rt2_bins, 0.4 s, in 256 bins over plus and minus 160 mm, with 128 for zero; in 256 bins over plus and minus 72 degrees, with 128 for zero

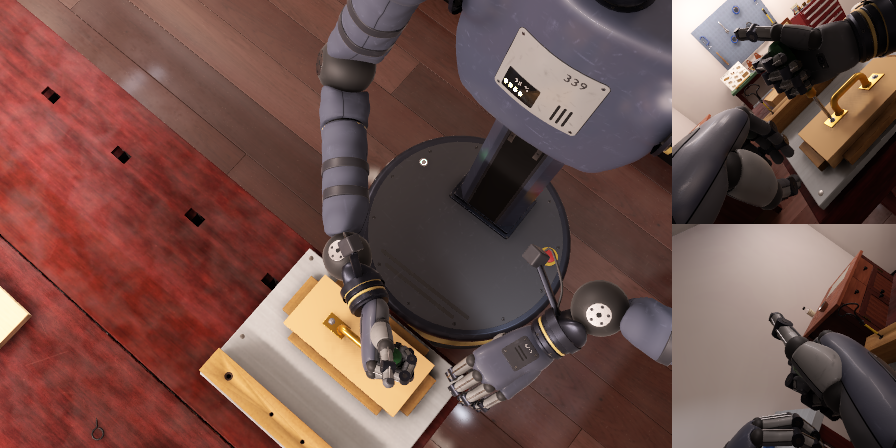R 448 111 164, -18 97 19, 98 16 11, 0, tips 68 94 79, 21 38 69, 5 33 57, -12 32 50, -28 33 48. L 402 148 76, 35 -13 -93, -87 33 -37, 20, tips 15 -29 125, 21 -64 125, 4 -64 125, -12 -65 122, -28 -67 110. Base. Camera 600 56 1197, -22 -17 -96, -64 77 1

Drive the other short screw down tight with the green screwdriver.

0 102 110 127 128 128 196 255 128 128 128 128 128 128 128 128 128 128 128 128 128 128 128 128 128 128 128 128 128 201 128 128 128 128 128 128 128 128 128 128 128 128 128 128 128 128 128 128
